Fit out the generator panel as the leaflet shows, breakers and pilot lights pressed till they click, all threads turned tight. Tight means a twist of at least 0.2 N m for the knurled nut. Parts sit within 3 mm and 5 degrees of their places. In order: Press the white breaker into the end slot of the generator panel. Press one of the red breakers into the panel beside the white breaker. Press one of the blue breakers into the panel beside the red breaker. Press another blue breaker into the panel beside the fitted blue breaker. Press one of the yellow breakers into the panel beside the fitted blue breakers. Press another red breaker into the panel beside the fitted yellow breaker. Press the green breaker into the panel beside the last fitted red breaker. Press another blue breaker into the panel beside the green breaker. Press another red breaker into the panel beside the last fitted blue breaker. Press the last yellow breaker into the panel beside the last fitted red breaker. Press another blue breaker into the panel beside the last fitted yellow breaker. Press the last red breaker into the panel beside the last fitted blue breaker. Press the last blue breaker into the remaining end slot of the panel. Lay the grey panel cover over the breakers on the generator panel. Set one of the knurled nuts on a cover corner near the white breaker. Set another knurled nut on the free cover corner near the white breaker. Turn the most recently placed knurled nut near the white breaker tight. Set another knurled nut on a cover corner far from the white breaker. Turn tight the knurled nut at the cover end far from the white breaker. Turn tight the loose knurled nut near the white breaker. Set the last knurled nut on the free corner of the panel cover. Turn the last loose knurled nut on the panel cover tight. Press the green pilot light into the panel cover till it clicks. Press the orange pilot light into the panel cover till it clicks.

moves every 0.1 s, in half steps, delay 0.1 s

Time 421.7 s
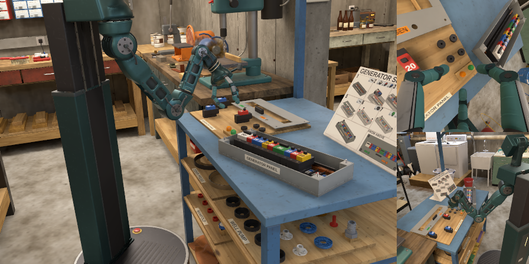C519 R525609653531580449434479428063t500460652i535520653m466520653e463611644

R442498630504506502500
R443498632501506506500
R446502625499504510500
R453510610495504510500
R463518584495502510500
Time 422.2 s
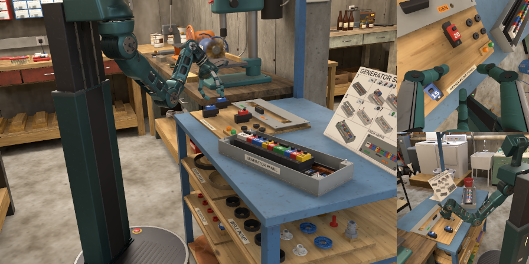C519 R511610686523581447431475432063t500460652i535520653m466520653e458602663

R477526554497502507500
R489526528498500504500
R496516509499500503500
hold
hold
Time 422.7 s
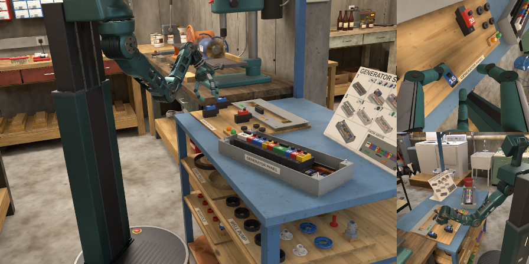C519 R507614693520581444432470433063t500460652i535520653m466520653e456600667

R501510497
R501524497
R501538497
R499542498
R500536500
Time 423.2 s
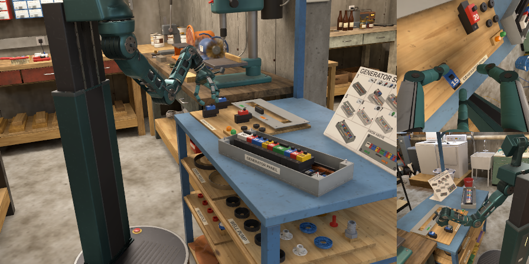C519 R507621693520581445432471433063t500460652i535520653m466520653e455603664

R500524500
R500512500
hold
hold
hold
Rt500510500m509495500
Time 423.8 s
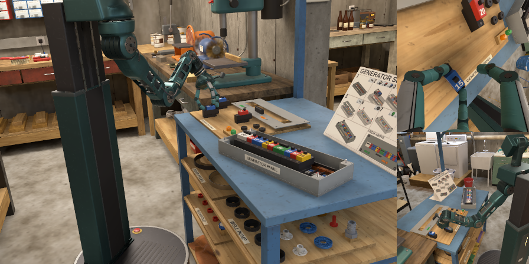C519 R507624693520581445432471433063t500460652i535520653m466520653e454604663

hold
hold
Rt500504500m504498500
Rt500506499m506496498
Rt500508499m509495498
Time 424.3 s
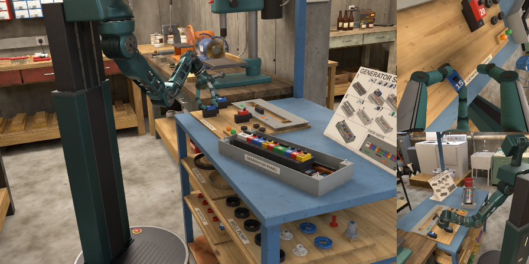C519 R507624693520581445432471433052t500469653i535520653m472516653e454604663

Rt500510498m511494497
Rt500511497m513493496
Rt500511496m514492494
Rt500511495m515491494
hold
hold
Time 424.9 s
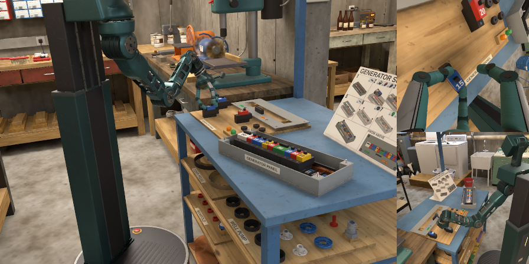C519 R507624693520581445432471433051t500470653i535520653m473516653e454604663

hold
R493498504502498499500 B502500498
R490498506 B505500496
R487500506 B507500495
R490500504 B506500495
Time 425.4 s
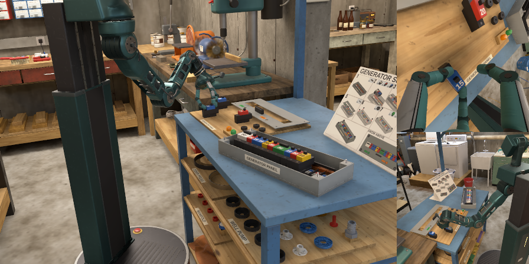C519 R507624693520581445432472433051t500470652i535520653m473516653e455604662

R492500503 B504500496
R493500504
R493500507500498500500
R493500507 B501500500
R493500504 B502500499
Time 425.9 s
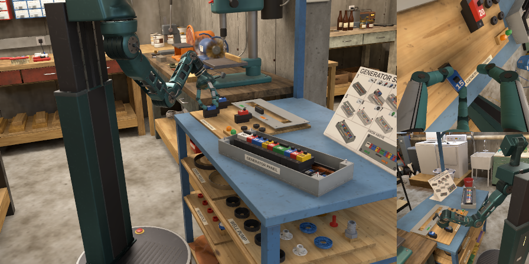C519 R507624693520581445432471433051t500470652i535520653m473516653e455604662

R493500504 B503500498
R493500504 B503500497
R492498505 B504500497
R489498505500498500500 B504500497
R490500507 B505500496
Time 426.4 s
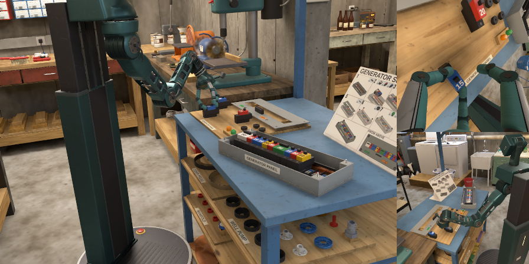C519 R508624693520581445431471433051t500470652i535520653m473516653e456604662

R490500507 B505500496
R488500508 B505500496
R487500509500498500500 B505500496
R485500510 B506500495
R484498508 B506500495
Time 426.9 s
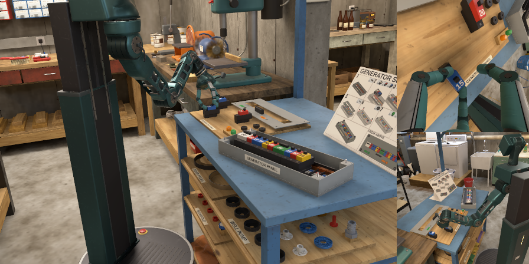C519 R508624692520581445432471433051t500470652i535520653m473516653e458604661

R486498507500498500500 B506500496
R487500509 B505500496
R487500509500498500500 B505500496
R487498509 B504500496
R489498508 B504500497
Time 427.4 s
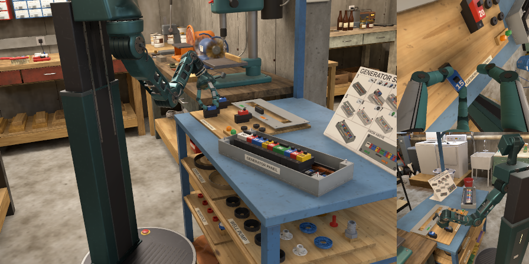C519 R508624692520581445431471433051t500470652i535520653m473516653e459604660

R490500507500498500500 B504500497
R490500507 B504500497
R492500506
R493498505 B502500498
R493498505
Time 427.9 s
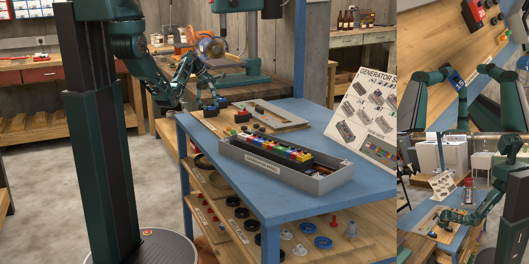C519 R508624692520581445431471433051t500470652i535520653m473516653e460604660

hold
R498500501500498500500
R497500502
hold
hold
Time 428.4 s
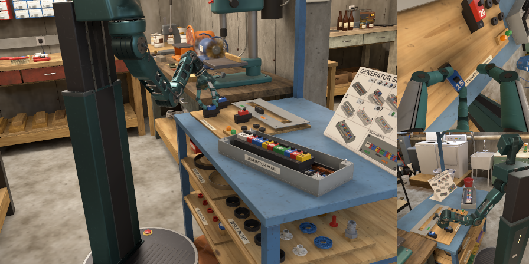C519 R508624693520581445432471433051t500470652i535520653m473516653e459604660

hold
hold
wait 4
R500472500502500499500
R500440500505500496500
R500400500517500486500
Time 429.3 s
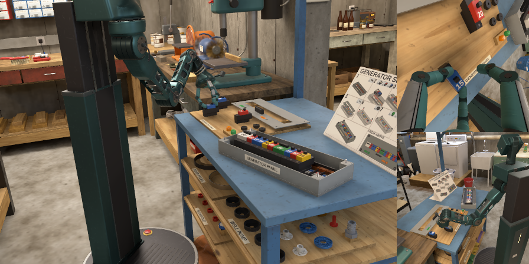C519 R508619693521582446432473432051t500470652i535520653m473516653e460603662

R499380491525500477500
R512388462527500473500
R527416429522498472500
R546456396509498479500
R555484377497498485500
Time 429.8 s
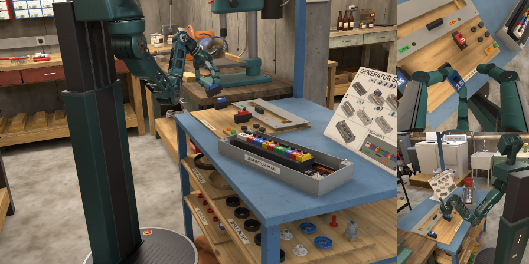C519 R513595681540584464430502428051t500470652i535520653m473516653e462604659

R559498369489498491500
R558502372485496493500
R558502372485496493500
R557502370485496493500
R555500372487496495500
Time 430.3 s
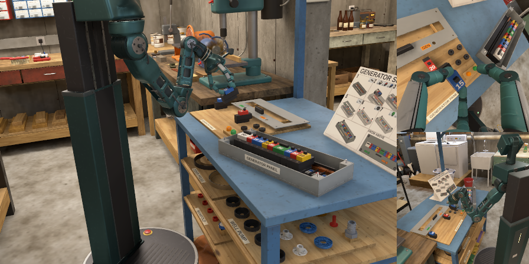C519 R528595647547577456433499426051t500470652i535520653m473516653e470611641

R557500370487496495500
R558500372485496496500
R558502372484496499500
R558500372487494502500
R555500372487494507500
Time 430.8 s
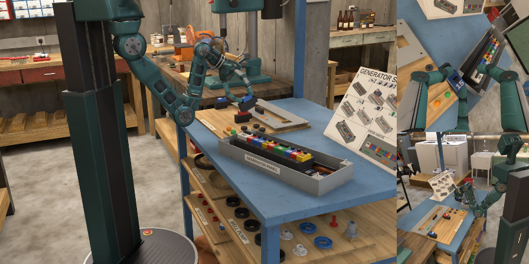C519 R544596613550570449436490424051t500470652i535520653m473516653e478614621

R557500370489494508500
R557500370490494510500
R557500370493492510500
R558498372494492512500
R558498372497494512500
